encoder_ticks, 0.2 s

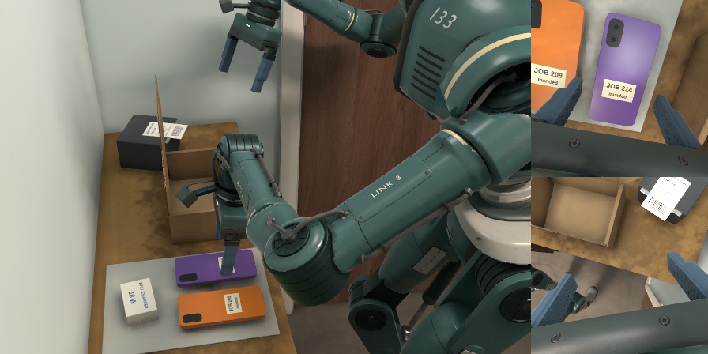R joints 16 47 -1 118 64 -98 -13, 437 -306 975, 33 28 -90, 65 -76 0, 110. L joints 59 24 -85 97 51 -84 86, 439 67 818, 17 4 -99, 22 -98 0, 86. Torso joints 432. Base. Camera 322 872 1571, 4 -81 -59, -100 -5 0
2229,2583,2042,3389,2778,931,1897,110,2718,2326,1076,3153,2630,1088,3031,86,432,0,0,2048

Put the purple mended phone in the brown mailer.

2229,2583,2042,3389,2777,931,1897,110,2717,2321,1078,3124,2631,1102,3012,86,432,0,0,2048
